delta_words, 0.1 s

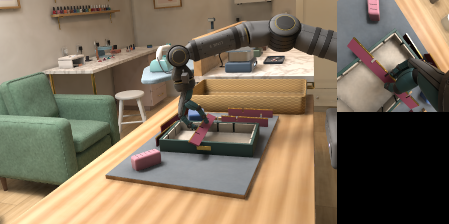R 75 341 984, 70 68 -22, -65 74 20, 15, tips 13 26 104, 17 53 106, 3 54 106. Base. Camera 409, -2 29 96, 100 8 0

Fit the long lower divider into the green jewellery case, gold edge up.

R right 0 close 9t500505500i500493500m500494500
